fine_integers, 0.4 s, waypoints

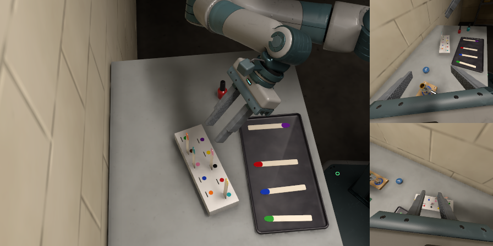R 514 -346 257, 59 -17 -79, -31 -95 -2, 41. L 688 -8 210, -5 -78 -62, -99 10 -5, 128. Camera 912 35 1144, -34 -42 -84, -74 67 -4
51435,-34558,25731,28596,-4584,9824,4093,68811,-836,20962,15737,-17807,8168,12800

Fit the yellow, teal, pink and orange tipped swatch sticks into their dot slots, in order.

53638,-27213,16151,28730,-5230,8470,2993,68798,-817,21013,15727,-17808,8188,12800
